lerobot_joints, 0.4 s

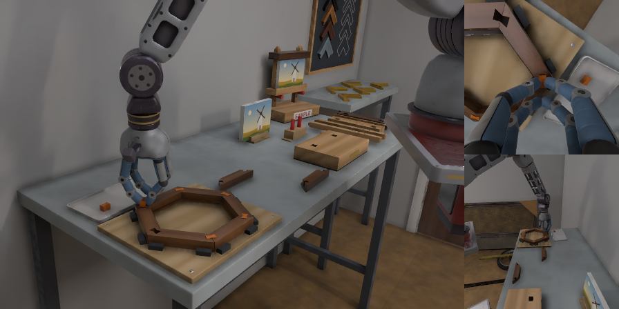R joints -11 57 93 -10 31 20, 781 91 874, 0 -9 -100, 100 -1 1, 3, tips 18 -7 147, 18 11 147, -18 5 146, -18 -6 146. Torso joints 553. Base. Camera 527 835 1252, 11 -93 -35, -99 -13 5
{"j1.pos": -10.9, "j2.pos": 57.2, "j3.pos": 92.8, "j4.pos": -9.7, "j5.pos": 31.0, "j6.pos": 19.7, "grip.pos": 2, "thumb_x.pos": 18.4, "thumb_y.pos": -7.3, "thumb_z.pos": 146.9, "index_x.pos": 18.4, "index_y.pos": 11.3, "index_z.pos": 146.7, "middle_x.pos": -18.4, "middle_y.pos": 5.4, "middle_z.pos": 145.9, "ring_x.pos": -18.4, "ring_y.pos": -5.8, "ring_z.pos": 145.7, "t1.pos": 553.4, "forward.pos": 0.0, "left.pos": 0.0, "turn_left.pos": 0.0}

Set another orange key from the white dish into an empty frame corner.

{"j1.pos": -10.9, "j2.pos": 57.6, "j3.pos": 92.7, "j4.pos": -9.8, "j5.pos": 30.7, "j6.pos": 19.8, "grip.pos": 0, "thumb_x.pos": 18.4, "thumb_y.pos": 2.3, "thumb_z.pos": 142.8, "index_x.pos": 18.4, "index_y.pos": -3.0, "index_z.pos": 140.6, "middle_x.pos": -18.4, "middle_y.pos": -6.4, "middle_z.pos": 140.6, "ring_x.pos": -18.4, "ring_y.pos": 5.1, "ring_z.pos": 140.2, "t1.pos": 553.3, "forward.pos": 0.0, "left.pos": 0.0, "turn_left.pos": 0.0}
